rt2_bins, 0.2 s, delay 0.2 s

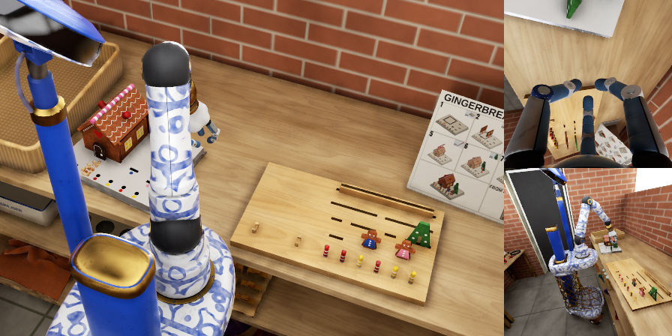R 468 136 987, 30 -11 -95, 86 -40 32, 24, tips 0 -20 146, 18 10 147, -17 10 146. Base. Camera -697 -444 2216, 65 24 -72, 38 -92 3

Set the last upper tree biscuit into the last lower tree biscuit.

0 129 91 124 126 126 108 212 128 128 128 128 128 128 128 128 128 128 128 128
